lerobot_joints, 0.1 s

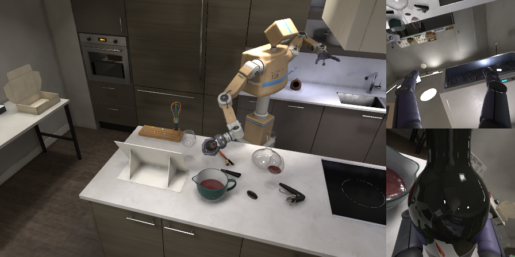R joints -13 57 -2 67 34 -84 130, 131 -846 201, -40 -83 -38, -77 8 63, 16, tips 0 -22 144, 0 11 139. L joints 55 113 -58 142 9 23 -5, 328 245 560, 57 -82 -7, 81 54 20, 126, tips 0 75 146, 0 -74 147. Torso joints 746. Base. Camera 1012 -1830 1190, -60 60 -53, 70 71 2
{"right_j1.pos": -13.0, "right_j2.pos": 57.1, "right_j3.pos": -1.8, "right_j4.pos": 67.0, "right_j5.pos": 33.5, "right_j6.pos": -83.9, "right_j7.pos": 129.5, "right_grip.pos": 13, "right_thumb_x.pos": 0.0, "right_thumb_y.pos": -22.3, "right_thumb_z.pos": 143.7, "right_index_x.pos": 0.0, "right_index_y.pos": 10.5, "right_index_z.pos": 138.9, "left_j1.pos": 55.5, "left_j2.pos": 113.0, "left_j3.pos": -57.8, "left_j4.pos": 141.7, "left_j5.pos": 9.1, "left_j6.pos": 22.6, "left_j7.pos": -4.8, "left_grip.pos": 100, "left_thumb_x.pos": 0.0, "left_thumb_y.pos": 74.6, "left_thumb_z.pos": 146.0, "left_index_x.pos": 0.0, "left_index_y.pos": -74.1, "left_index_z.pos": 146.5, "t1.pos": 746.0, "forward.pos": 0.0, "left.pos": 0.0, "turn_left.pos": 0.0}

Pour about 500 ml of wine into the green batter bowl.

{"right_j1.pos": -24.9, "right_j2.pos": 56.0, "right_j3.pos": 14.0, "right_j4.pos": 79.0, "right_j5.pos": 32.8, "right_j6.pos": -79.7, "right_j7.pos": 125.3, "right_grip.pos": 1, "right_thumb_x.pos": 0.0, "right_thumb_y.pos": 11.2, "right_thumb_z.pos": 128.2, "right_index_x.pos": 0.0, "right_index_y.pos": -20.6, "right_index_z.pos": 122.7, "left_j1.pos": 55.5, "left_j2.pos": 113.0, "left_j3.pos": -57.8, "left_j4.pos": 141.7, "left_j5.pos": 9.1, "left_j6.pos": 22.6, "left_j7.pos": -4.7, "left_grip.pos": 100, "left_thumb_x.pos": 0.0, "left_thumb_y.pos": 74.6, "left_thumb_z.pos": 146.0, "left_index_x.pos": 0.0, "left_index_y.pos": -74.1, "left_index_z.pos": 146.5, "t1.pos": 745.6, "forward.pos": 0.0, "left.pos": 0.0, "turn_left.pos": 0.0}
